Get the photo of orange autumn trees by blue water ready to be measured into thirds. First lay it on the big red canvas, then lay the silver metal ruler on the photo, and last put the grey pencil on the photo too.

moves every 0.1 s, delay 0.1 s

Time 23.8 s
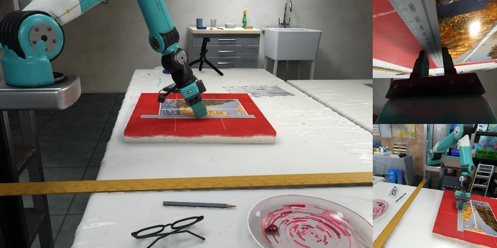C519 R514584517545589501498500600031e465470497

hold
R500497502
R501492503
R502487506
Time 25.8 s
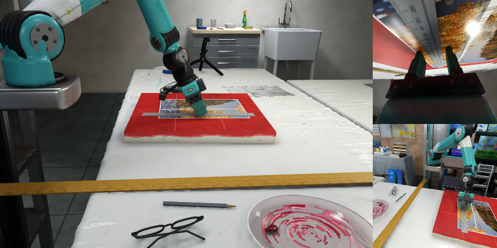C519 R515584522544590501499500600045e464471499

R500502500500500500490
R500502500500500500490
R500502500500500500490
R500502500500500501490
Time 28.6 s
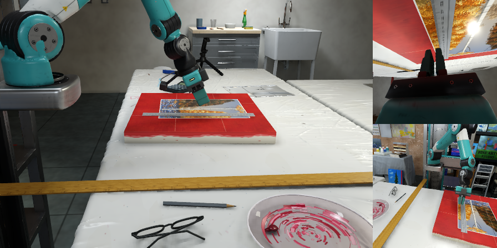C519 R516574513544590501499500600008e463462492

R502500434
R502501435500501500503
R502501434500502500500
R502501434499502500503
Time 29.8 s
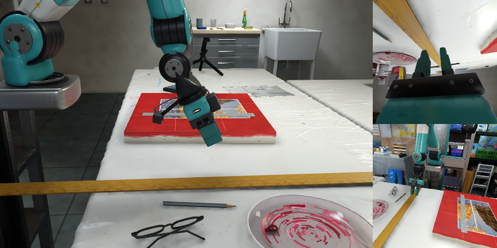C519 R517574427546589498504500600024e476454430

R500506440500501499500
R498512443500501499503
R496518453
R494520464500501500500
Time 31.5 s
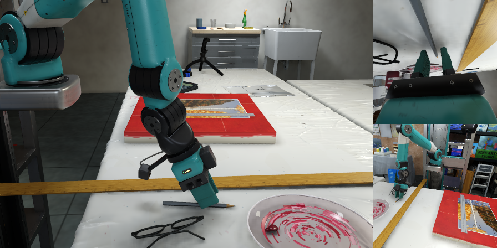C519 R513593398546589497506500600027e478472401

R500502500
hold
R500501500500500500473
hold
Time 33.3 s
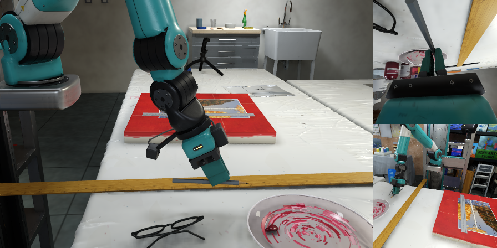C519 R517580395546589497506500600007e472461406

R500497507
R500494516
R500491529
R499489541
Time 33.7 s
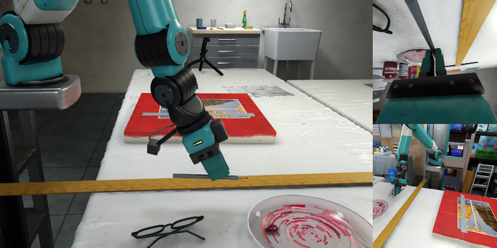C519 R518577402546589497506500600007e473459411

R499489553500499500500
R499491562500498500500
R500495565
R499498568500499500500
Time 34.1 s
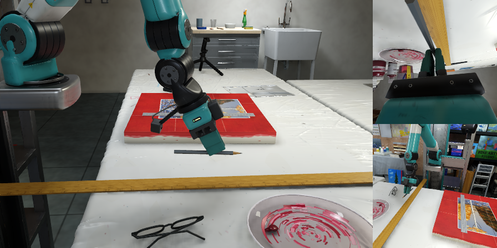C519 R517574422546589498505500600007e474455424

R499500566500499500500
R499500569500498500500
R500500568
R500500569501499500500
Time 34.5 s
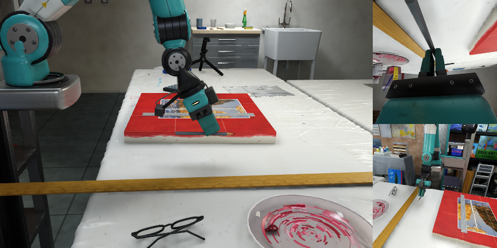C519 R518574454547588498503500600007e475454453

R499500568501499500500
R499499566500498500500
R499500567
R499500567500499500500
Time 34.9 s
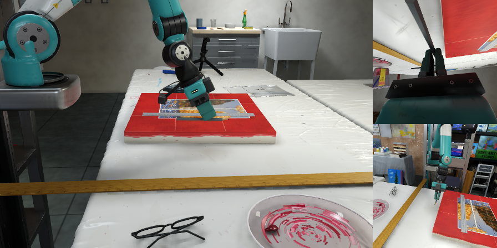C519 R518574482547589499501500600007e470456474

R499500568501499500500
R499500566501498500500
R500500568500498500500
R499500567
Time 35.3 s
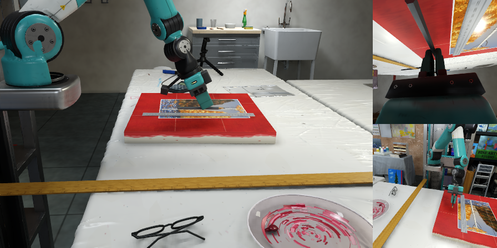C519 R518574507546589501499500600007e466460486

R499503564500499500500
R499507558
R500513549501498500500
R500517537
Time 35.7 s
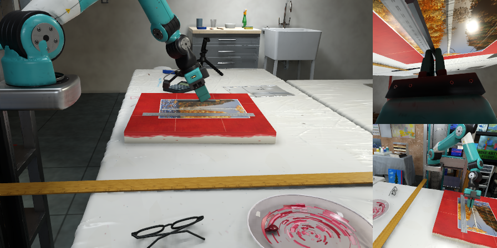C519 R518576535546589501498500600007e461471502

R500519524
R500517514
R500512505
R500507502
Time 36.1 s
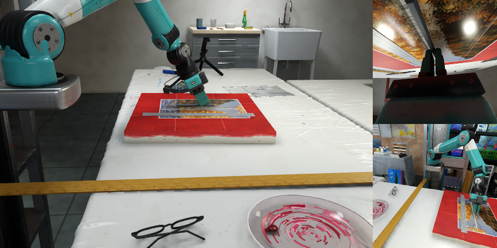C519 R518583542546589502497500600007e461478506

hold
hold
hold
R500499499499500500517
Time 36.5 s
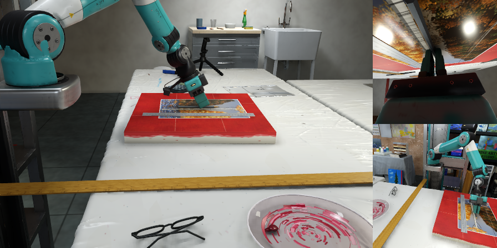C519 R518584542546589502497499600007e461479507

hold
R500499500
hold
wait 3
R500495500500500500503
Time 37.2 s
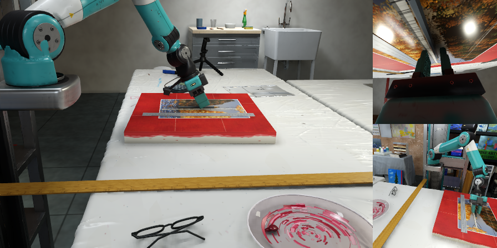C519 R518584542546589501497500600024e461479507

R499489500500500500525
R497479497
R494470494500500500523
R490457490
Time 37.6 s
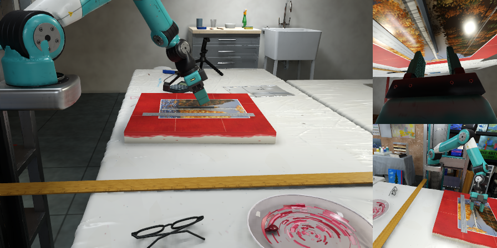C519 R517578541546589501497500600059e460476506

R486452487
R485452485
R486459486500500500500
R489469488
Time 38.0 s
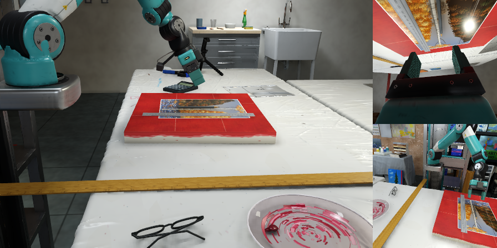C519 R511559536547589502497500600070e453460498

R493480492
R497491496
hold
hold
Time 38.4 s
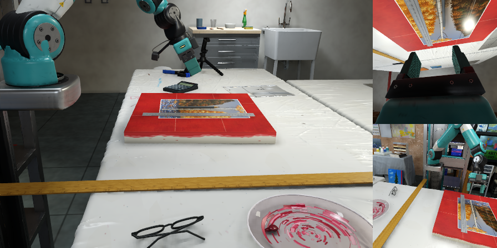C519 R509551533547588502497500600070e449452492

hold
hold
hold
hold
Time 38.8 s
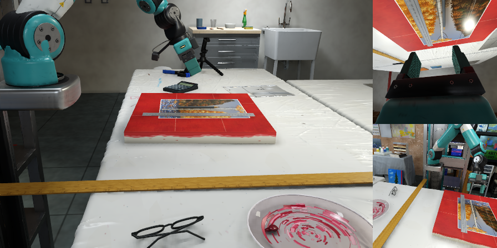C519 R509551533547589501497500600070e449452493

hold
hold
hold
hold
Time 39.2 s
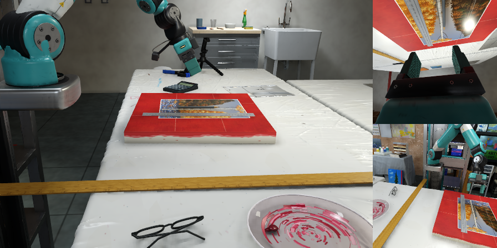C519 R509551533547589501497500600070e449452493

done
